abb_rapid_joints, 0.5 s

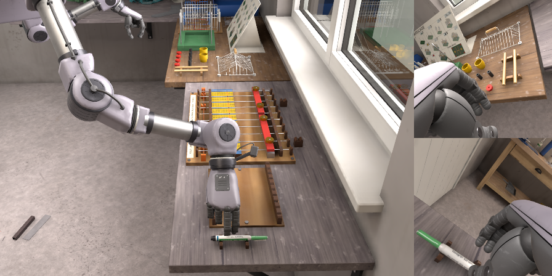R joints -5 43 66 10 -79 113, 269 -718 53, 0 -1 -100, -49 -87 1, 27, tips 15 26 124, 22 68 125, 5 68 125, -11 40 66, -27 38 59. L joints 1 27 112 23 -75 10, 487 386 191, 0 0 -100, -100 0 0, 24, tips 15 -27 124, 22 -66 126, 5 -66 125, -11 -40 66, -27 -38 60. Torso joints 571. Base. Camera -130 -1293 743, 43 73 -53, 86 -51 -1
T_ROB_R: MoveAbsJ [-4.6,43.4,65.5,10.2,-79.1,112.7], vmax, fine, tool0;
T_ROB_R: g_MoveTo 26.6;
T_ROB_R: Set_thumb [14.7,26.0,124.4];
T_ROB_R: Set_index [22.3,67.6,125.2];
T_ROB_R: Set_middle [5.0,67.7,125.2];
T_ROB_R: Set_ring [-11.3,40.0,65.8];
T_ROB_R: Set_little [-27.1,37.8,59.0];
T_ROB_L: MoveAbsJ [1.5,27.1,112.1,22.8,-74.7,10.2], vmax, fine, tool0;
T_ROB_L: g_MoveTo 24.1;
T_ROB_L: Set_thumb [15.5,-27.2,124.5];
T_ROB_L: Set_index [22.2,-66.5,125.6];
T_ROB_L: Set_middle [5.0,-66.1,125.2];
T_ROB_L: Set_ring [-11.3,-40.0,65.8];
T_ROB_L: Set_little [-27.1,-37.8,59.9];
Set_torso [570.9];
Set_base [0.0,0.0,0.0];

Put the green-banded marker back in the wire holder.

T_ROB_R: MoveAbsJ [-27.5,62.8,91.6,30.7,-85.2,129.9], vmax, fine, tool0;
T_ROB_R: g_MoveTo 27.1;
T_ROB_R: Set_thumb [14.8,25.9,124.4];
T_ROB_R: Set_index [22.7,68.3,125.2];
T_ROB_R: Set_middle [5.0,67.7,125.1];
T_ROB_R: Set_ring [-11.6,40.6,65.2];
T_ROB_R: Set_little [-27.3,37.5,58.8];
T_ROB_L: MoveAbsJ [1.5,27.2,112.2,22.7,-74.7,10.2], vmax, fine, tool0;
T_ROB_L: Set_thumb [15.4,-27.2,124.5];
T_ROB_L: Set_index [22.5,-66.5,125.6];
T_ROB_L: Set_middle [5.0,-66.0,125.2];
T_ROB_L: Set_ring [-11.5,-39.9,65.9];
T_ROB_L: Set_little [-27.2,-38.0,59.4];
Set_base [0.0,0.1,0.0];
